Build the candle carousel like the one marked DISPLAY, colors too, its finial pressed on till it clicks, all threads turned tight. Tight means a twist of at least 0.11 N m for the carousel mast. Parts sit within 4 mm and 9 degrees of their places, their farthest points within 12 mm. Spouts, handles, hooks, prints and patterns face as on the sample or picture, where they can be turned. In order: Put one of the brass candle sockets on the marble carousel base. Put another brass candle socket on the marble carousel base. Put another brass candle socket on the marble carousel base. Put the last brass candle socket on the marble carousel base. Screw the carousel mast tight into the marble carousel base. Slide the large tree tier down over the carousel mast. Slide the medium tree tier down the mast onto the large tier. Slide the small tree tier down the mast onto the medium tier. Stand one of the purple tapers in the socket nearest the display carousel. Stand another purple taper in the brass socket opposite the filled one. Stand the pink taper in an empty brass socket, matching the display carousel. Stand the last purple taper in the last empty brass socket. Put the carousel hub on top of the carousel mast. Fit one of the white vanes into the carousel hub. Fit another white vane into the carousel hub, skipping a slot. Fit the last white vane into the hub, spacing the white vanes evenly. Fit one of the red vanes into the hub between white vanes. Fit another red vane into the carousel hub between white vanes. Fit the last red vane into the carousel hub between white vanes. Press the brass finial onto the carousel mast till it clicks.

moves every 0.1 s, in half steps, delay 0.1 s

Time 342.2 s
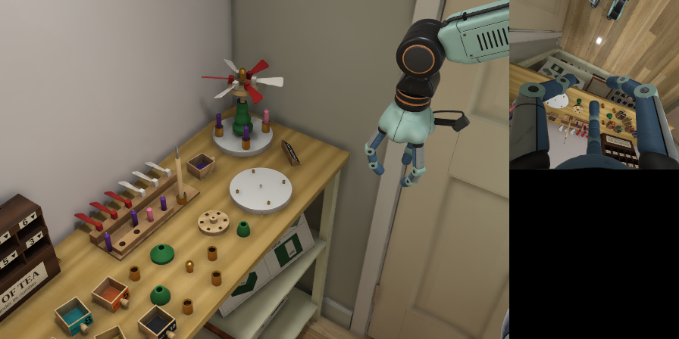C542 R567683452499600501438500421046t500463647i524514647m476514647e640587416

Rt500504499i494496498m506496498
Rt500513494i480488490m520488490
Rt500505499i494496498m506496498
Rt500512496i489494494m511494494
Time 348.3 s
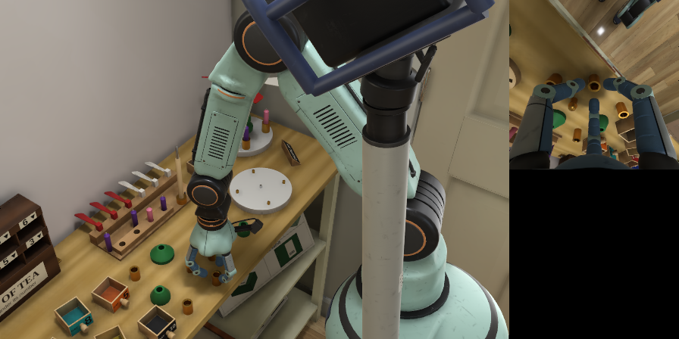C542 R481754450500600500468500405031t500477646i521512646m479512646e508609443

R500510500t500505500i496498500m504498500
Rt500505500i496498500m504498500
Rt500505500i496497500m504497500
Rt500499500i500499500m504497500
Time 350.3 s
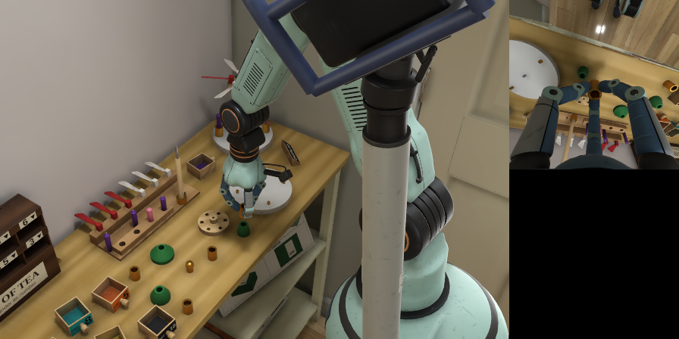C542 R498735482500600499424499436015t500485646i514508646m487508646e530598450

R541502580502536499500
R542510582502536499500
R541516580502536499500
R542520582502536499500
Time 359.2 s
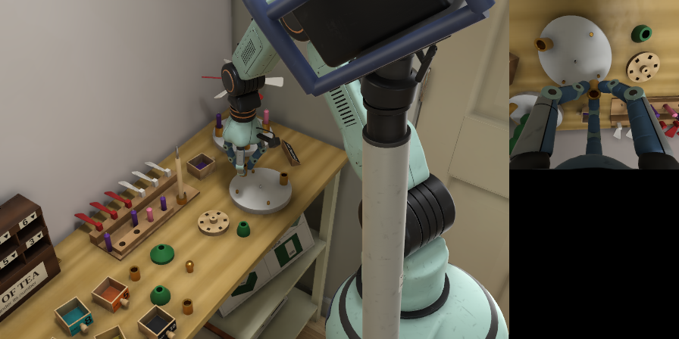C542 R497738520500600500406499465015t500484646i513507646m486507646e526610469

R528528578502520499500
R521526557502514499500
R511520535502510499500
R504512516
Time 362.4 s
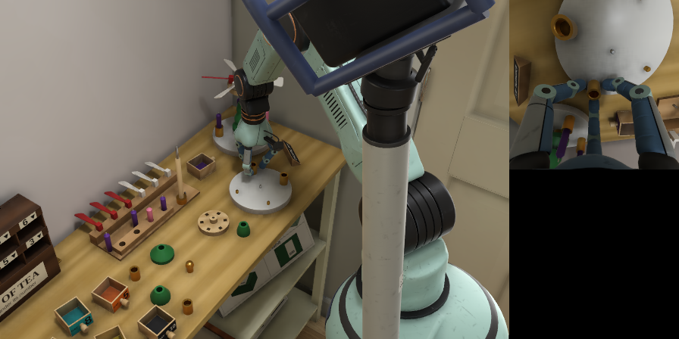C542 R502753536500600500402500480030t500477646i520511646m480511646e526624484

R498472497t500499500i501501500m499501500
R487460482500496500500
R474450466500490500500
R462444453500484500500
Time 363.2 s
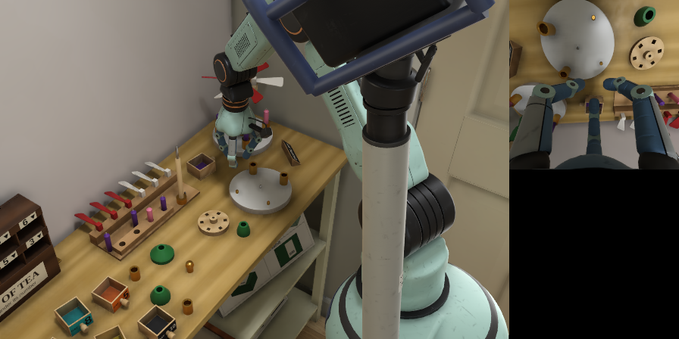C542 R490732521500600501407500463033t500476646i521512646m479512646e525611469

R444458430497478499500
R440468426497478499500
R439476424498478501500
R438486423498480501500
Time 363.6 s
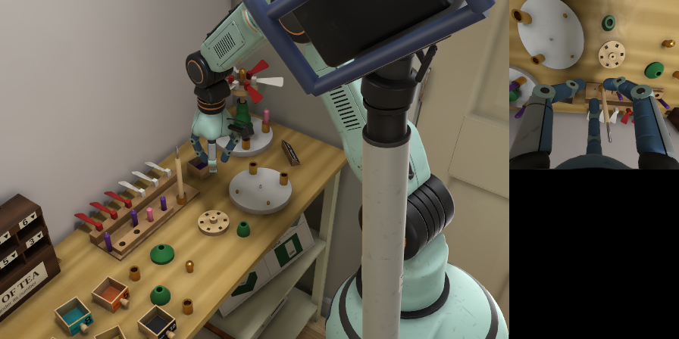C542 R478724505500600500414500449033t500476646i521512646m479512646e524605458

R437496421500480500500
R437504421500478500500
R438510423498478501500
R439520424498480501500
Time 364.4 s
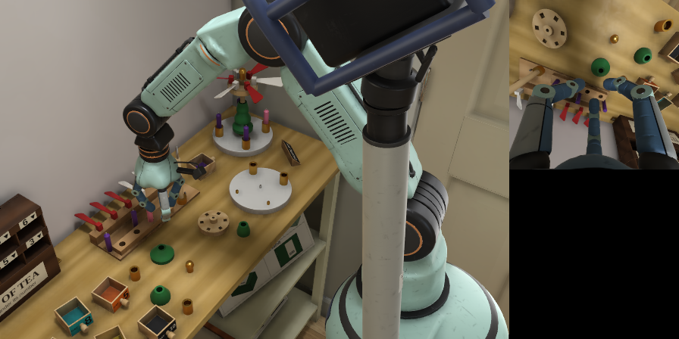C542 R451731471500600500435500424033t500476646i521512646m479512646e511608446

R452564440498480501500
R454562443499480503500
R458558446499482503500
R467544459498486501500
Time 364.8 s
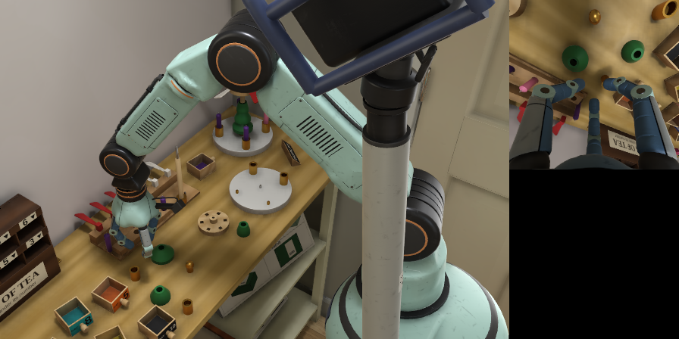C542 R441744458500600500447500415033t500476646i521512646m479512646e499617443

R479528475500490500500
R491514489
hold
R500500500
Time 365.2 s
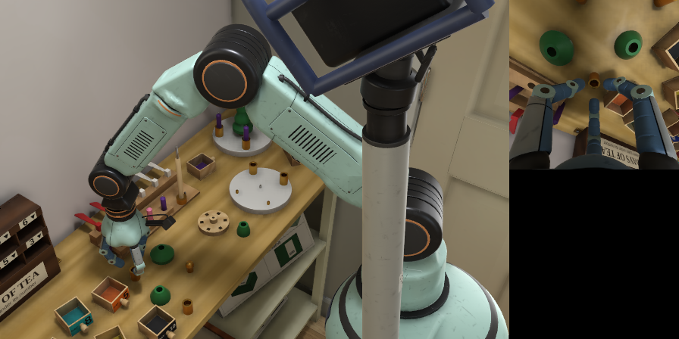C542 R437750453500600500453500412033t500476646i521512646m479512646e493622441

hold
hold
R500510500
R502520499
R502526499
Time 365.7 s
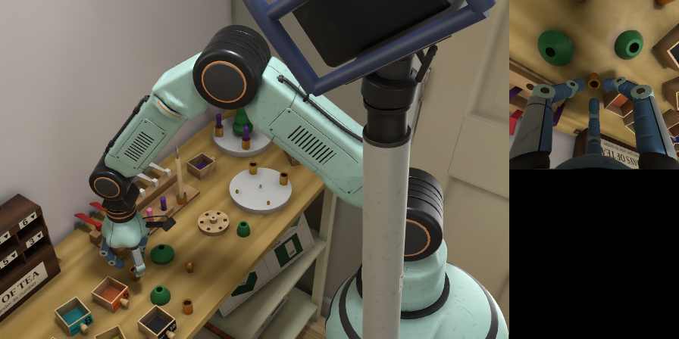C542 R437751453500600500453500412033t500476646i521512646m479512646e493623441

R500528500t500504500i496498500m504498500
R500524500
R500516500t500504500i496498500m504498500
Rt500504500i496497500m504498500
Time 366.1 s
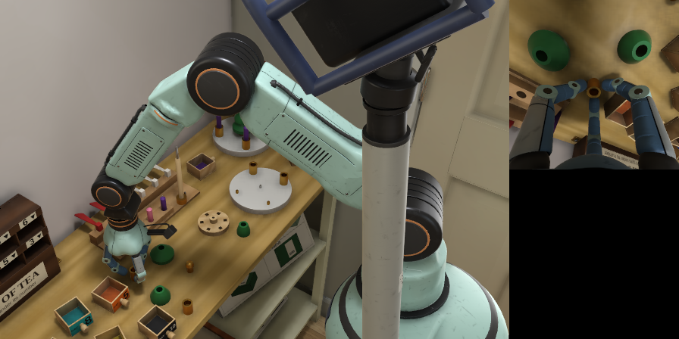C542 R437757453500600500453500412026t500479646i518511646m482511646e491626442

R500502500t500504500i496497500m504498500
Rt500504500i496497500m504497500
Rt500499500i500499500m504497500
Rt500503499i495497498m504497498
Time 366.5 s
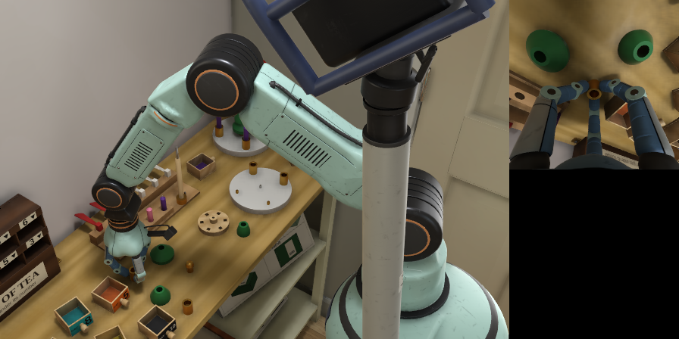C542 R437757453500600500453500412019t500482647i515509647m485509647e490627442

Rt500509496i488494494m511494494
R500498500t500512495i486493492m512493493
R501486502t500510495
R507472508500502500500m511493493
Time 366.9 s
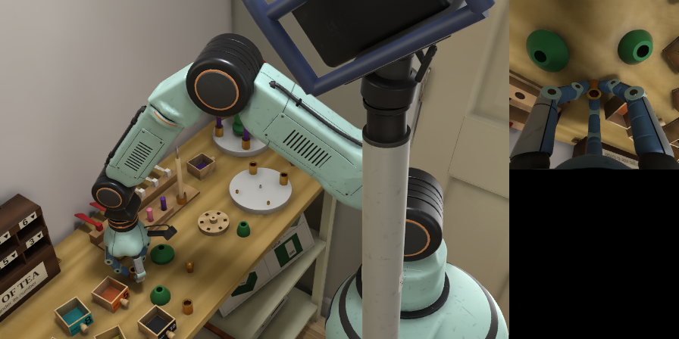C542 R437757453500600500453500412016t500483646i514508646m487508646e490627442

R522462522500510500500
R534456540500518500500i487493493m512493493
R548454556500524500500
R555452565500526500500t500510496m512492493
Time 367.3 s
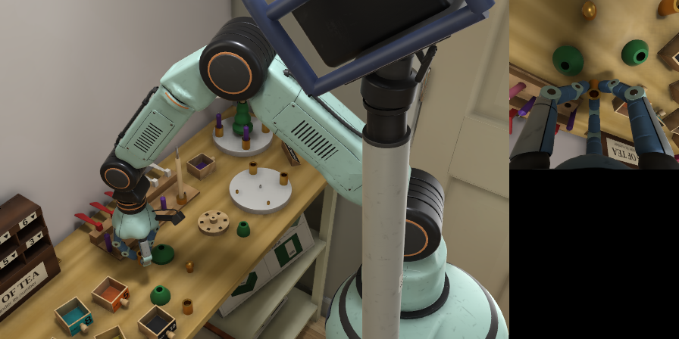C542 R442748459500600500444500417016t500483646i514508646m487508646e496621443

R560456569500526500500t500511495i486492492
R563464570500526500500i485492492m514491492
R565476574500530500500t500512494i485492491
R566486575501532497500t500513494i484491491m515491491
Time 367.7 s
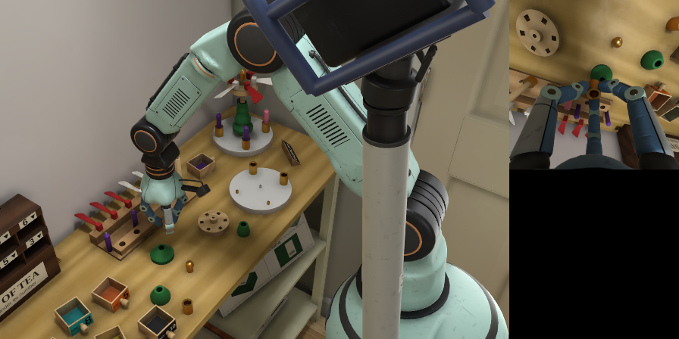C542 R456739475499600500429499430016t500483646i514508646m487508646e507612449

R566494575501530497500i483491490
R567498577500530500500t500514493i483490490m516490490
R568500579500530500500
R566500575502528499500
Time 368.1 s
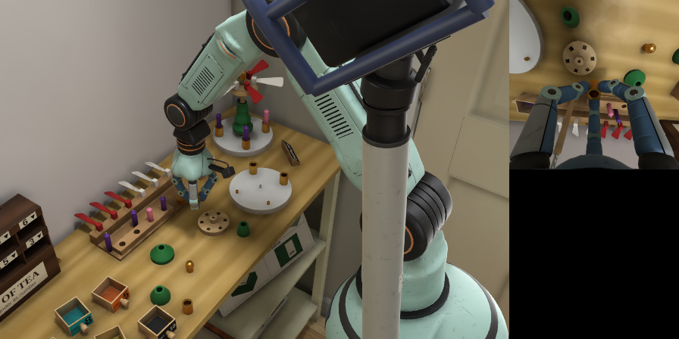C542 R471738492499600500414499449015t500484646i514508646m487508646e514609456

R561502571502530499500
R558506566502530499500
R558518566501526497500
R555526565499522498500
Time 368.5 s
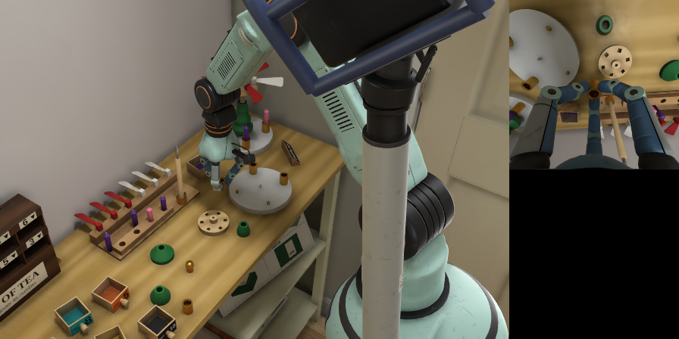C542 R484739507499600500405499469015t500484646i514507646m487508646e520610463

R542524550500516500500
R526520529502510499500
R511510512502506499500
hold
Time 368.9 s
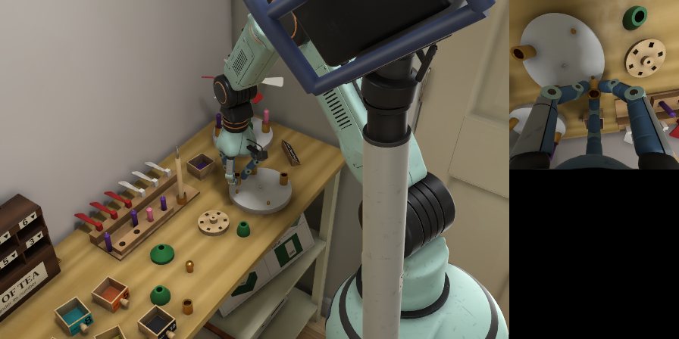C542 R492744517500600500402500479015t500484646i514507646m487508646e522614471

R501500502
hold
hold
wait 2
R497510499
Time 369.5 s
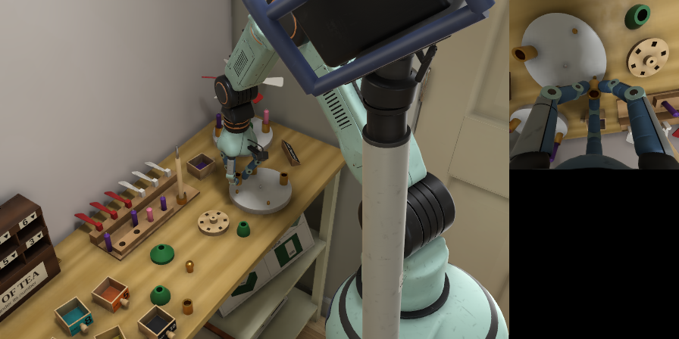C542 R493745517500600500402500480015t500484646i514507646m487508646e522614471

R497520499
R498526501
R500524500
R500520500
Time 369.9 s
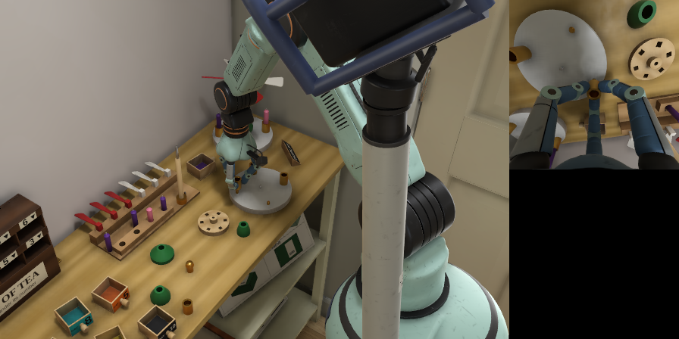C542 R492749517500600500402500480015t500484646i514507646m487508646e521616473

R500518500
R500516500
R500512500
hold
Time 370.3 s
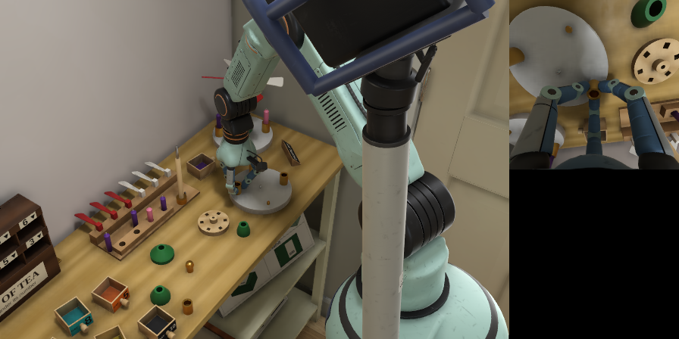C542 R492753517500600500402500480015t500484646i514507646m487508646e520619475

hold
hold
R500502500
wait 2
R500500500t500507497i491495496m508494496
Rt500499500i499500500m501500500
Rt500498500i502501500m498501500
R500500500t500496500i503502500m497502500
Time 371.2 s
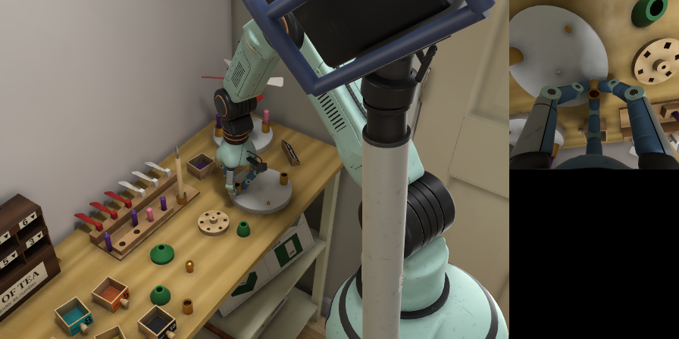C542 R492753517500600500402500480017t500483646i515508646m487508646e520619475

Rt500496500i503502500m497502500
hold
R500496500i503502500m497502500
R500484500t500499500m497501500
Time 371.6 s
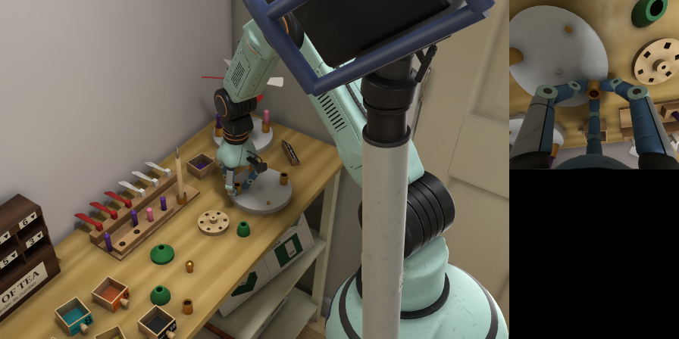C542 R492753517500600500402500480025t500478646i518510646m483510646e520619475

R499468494500498500500t500498500i503502500m496501500
R493450472500492500500
R485442449500486500500m498501500
R479450427500482500500
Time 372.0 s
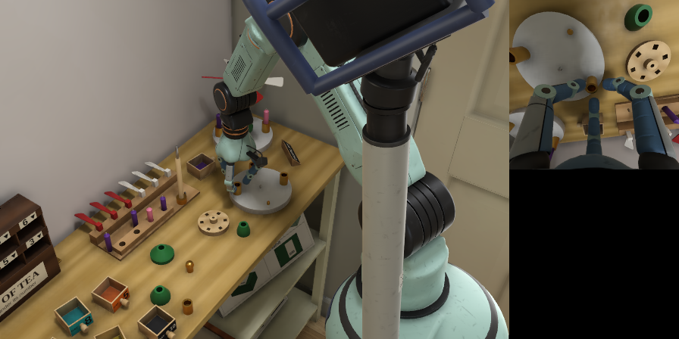C542 R491746514500600500403500477031t500477646i521512646m480511646e521614471

R476464413500478500500
R472480403500478500500
R470494398497478499500
R470500395497478499500
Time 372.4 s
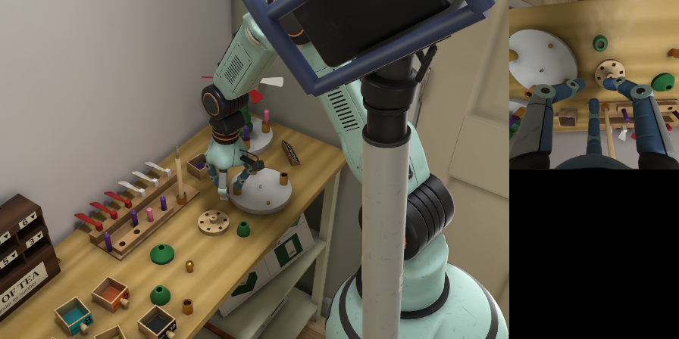C542 R486738496500600501407500463032t500476646i521512646m479512646e522605458

R470500398498478501500
R471502397500478500500
R470502395500478500500
R470500395497478499500
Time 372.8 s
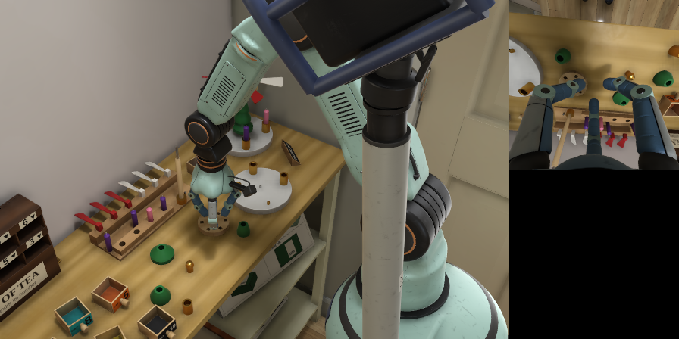C542 R479738473500600501415500448032t500476646i521512646m479512646e520602447

R470500398497476499500
R471510399498474501500
R472520406498474501500
R472538410498478501500
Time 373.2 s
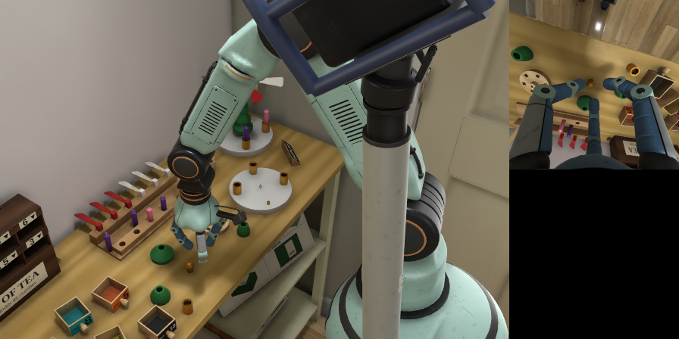C542 R473739450500600501426501433032t500476646i521512646m479512646e516601438

R475550420498482501500
R483546441498486501500
R489532465498490501500
R496516484
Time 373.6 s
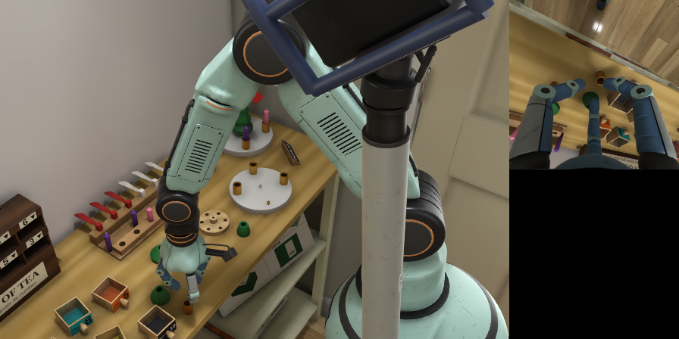C542 R468748433500600501436500423032t500476646i521512646m479512646e507607432

R500506496
R501502502500500500500
R501500502
hold
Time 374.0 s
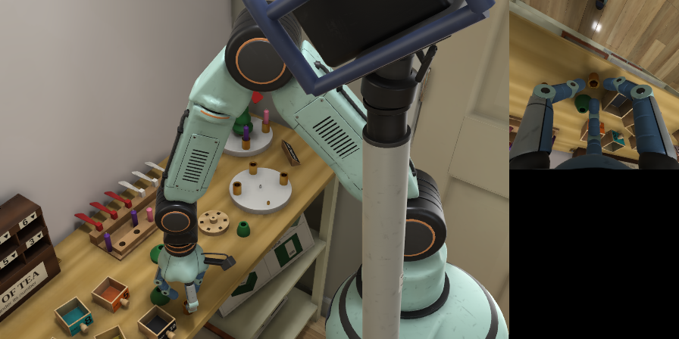C542 R467750431500600500438500422032t500476646i521512646m479512646e504608431

hold
R500510500
R498520501
R498526501
R501526502t500504500i496498500m504498500
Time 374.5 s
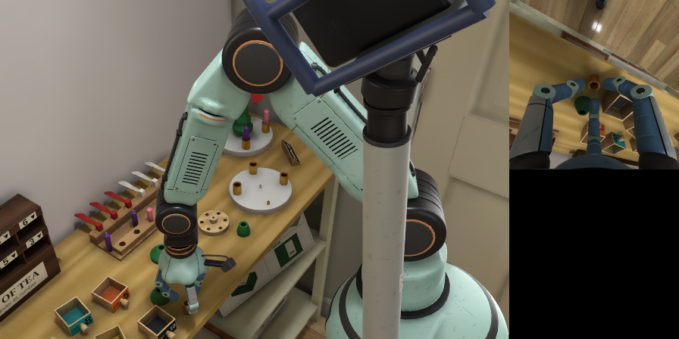C542 R467752431500600500438500422032t500476646i521512646m479512646e503610431

R501524502
R500516500i496498500
R500508500t500504500i496498500m504498500
Ri496498500m504498500
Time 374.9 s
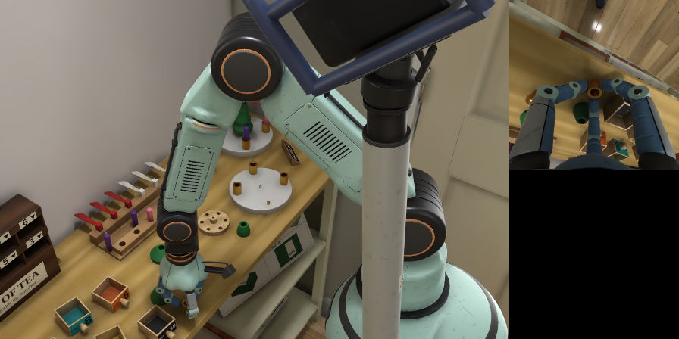C542 R467757431500600500438500422025t500480646i518510647m482510646e499613432

R500500500t500504500i496498500m504498500
Rt500504500i496497500m504498500
Rt500502499i496498498m503498498
Rt500507496i489494493m510494494
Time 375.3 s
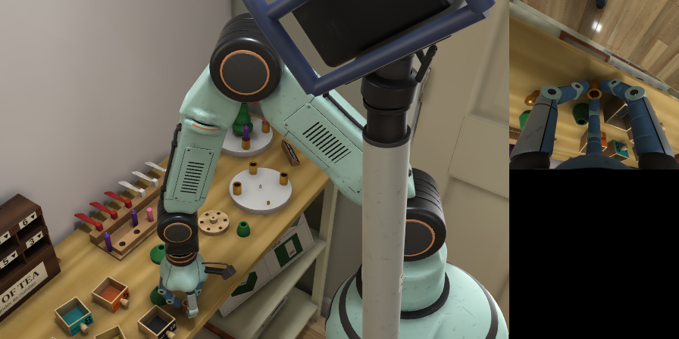C542 R467757431500600500438500422019t500483647i515509647m485509647e499613432

R500498500t500513493i482490489m517490489
R501486502t500514493i482490489m518490489
R504472507500502500500m517490490
R515462522500510500500
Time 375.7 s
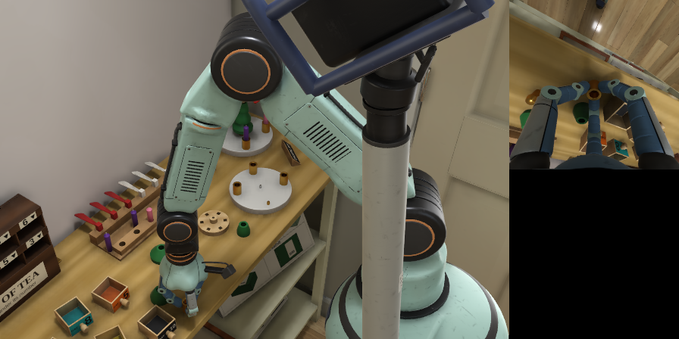C542 R467756431500600500438500422015t500484646i514508646m486508645e500613432

R523458537500520500500
R531452554500530500500
R536448563499534498500
R539450568499534498500
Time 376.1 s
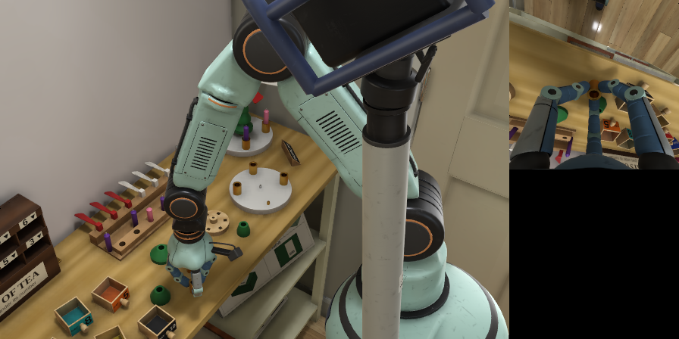C542 R472747439499600500427500431015t500484646i514508646m487508645e509605435

R542456570502536499500
R543466572502536499500
R544474574502534499500
R546484577500534500500
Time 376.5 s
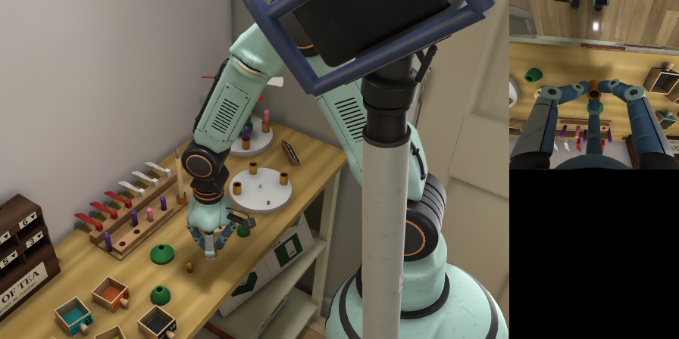C542 R481737455499600500412499453015t500484646i514508646m487508645e522599440

R545490580500536500500
R545498580502536499500
R544504578502536499500
R546510577501536497500
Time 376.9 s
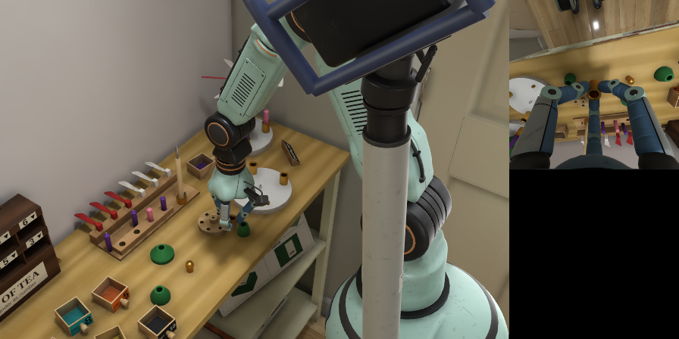C542 R491735472499600500402499478015t500484646i514508646m487508645e528597445

R547514579501534497500
R546520582502534499500
R546526582502534499500
R545528580502536499500
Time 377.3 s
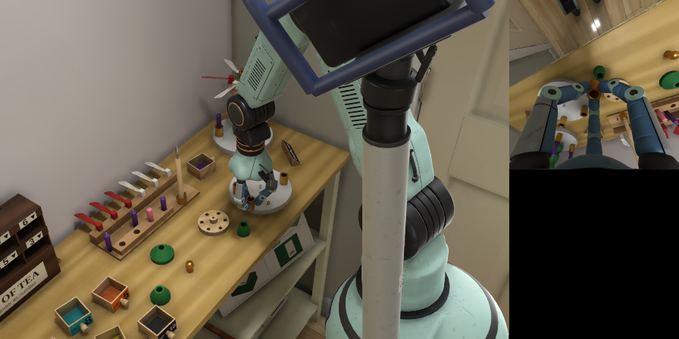C542 R501738490500600499400500505015t500484646i514508646m487508645e529600455

R542528570502532499500
R531522551502524499500
R519514533502516499500
R509508516
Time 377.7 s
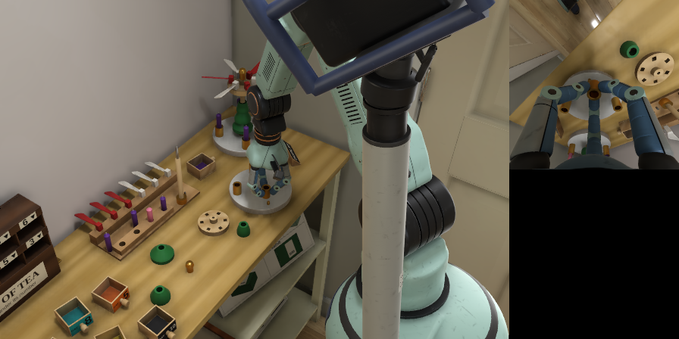C542 R510743505500600500404500528015t500484646i514508646m487508645e530606466

hold
R500500500
R500500500
hold
hold
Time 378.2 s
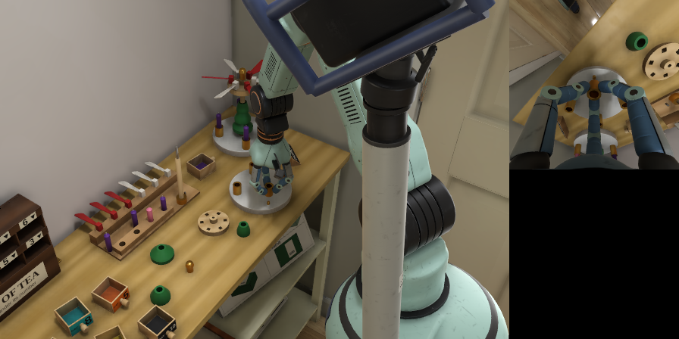C542 R512744507500600500405500531015t500484646i514508646m487508645e530607467

hold
R500510500
R500520500
R500524500
R500524500
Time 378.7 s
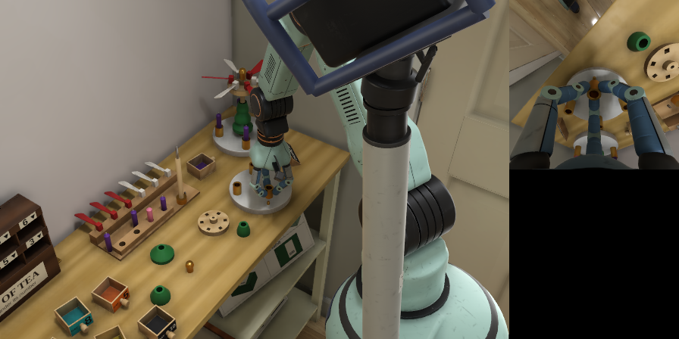C542 R512747507500600500405500531015t500484646i514508646m487508645e530608469

R501522497
R500518500
R500514500m516490491
R500510500
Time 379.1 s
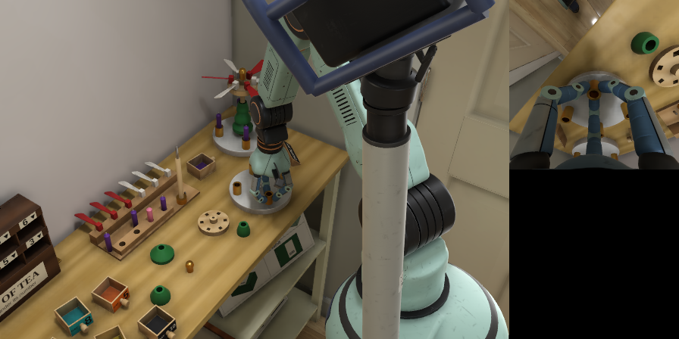C542 R512752507500600500405500531015t500484646i514508646m487508645e528611471

R500506500
hold
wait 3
Rt500507497i491495496m508494496
R500500500t500501500i499500500m501500500
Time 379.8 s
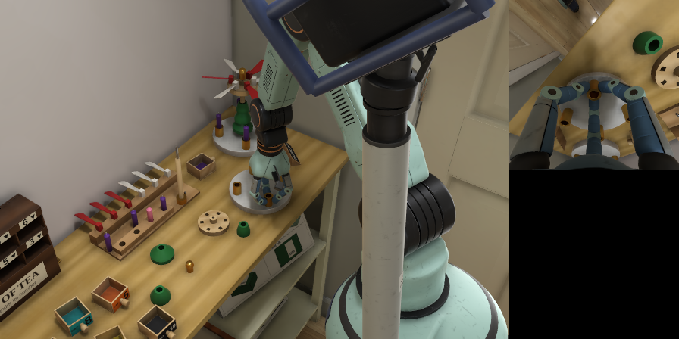C542 R512753507500600500405500531015t500484646i514508646m487508646e527612472

Rt500498500i502501500m498501500
R500500500t500496500i503502500m497502500
Rt500496499i503502499m497502499
Rt500497500
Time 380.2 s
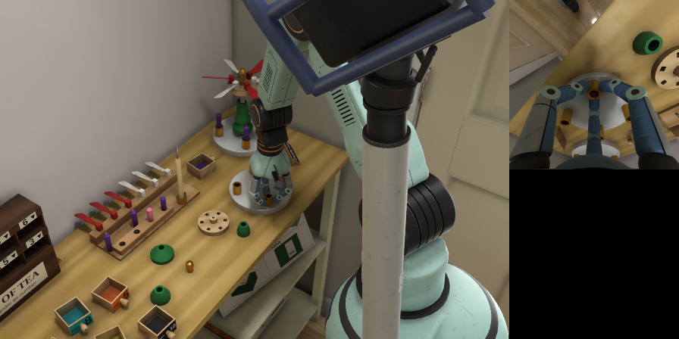C542 R512753507500600500405500531020t500482646i516509646m484509646e527612472

Rt500498500i503502500m497501500
R500496500t500498501m497501501
R500482500i502501501
R494468501500498500500t500500501i500500501m500500501
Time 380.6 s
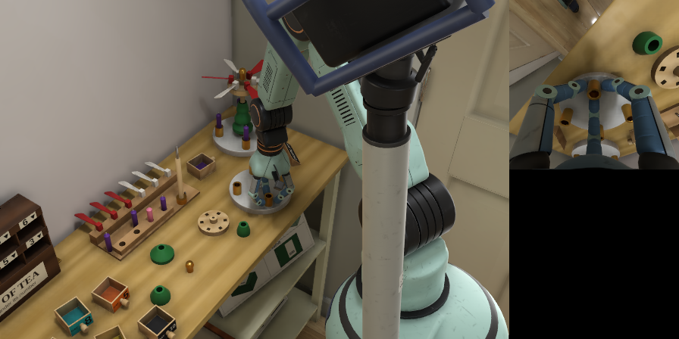C542 R512752507500600500405500531027t500478646i519511646m481511646e527612472

R478454501500486500500t500504498i495497498m505497498
R458444503500470500500t500501500i499499500m501500500
R438436505500456500500t500506498i493496497m507496497
R428430507498450501500t500498501i501501501m499501501
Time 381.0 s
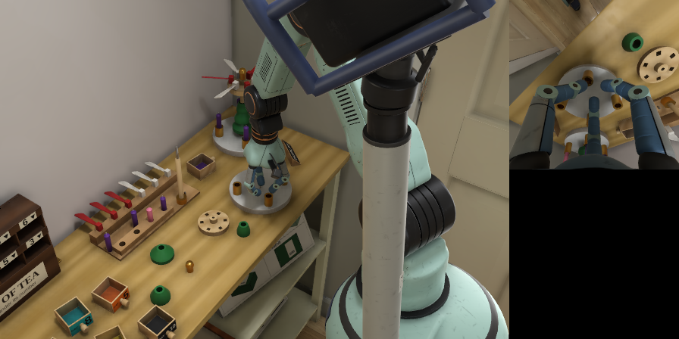C542 R507743507500600500402500520023t500480646i517510645m483510645e529607466

R423426507498448501500t500504499i494497498m506497498
R424426508500448500500t500498501i502501501m498501501
R426426507500448500500t500505499i495497498m505497498
R423428507498446501500t500498501i503502502m497502502
